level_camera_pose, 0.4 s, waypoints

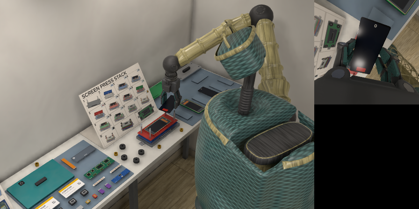R 81 1164 1603, 1 100 1, 88 -1 -47, 65. Base. Camera 1306, 1 59 81, 100 -1 0
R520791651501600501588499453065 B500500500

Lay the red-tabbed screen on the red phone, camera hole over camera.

R507793636501600500578500437054
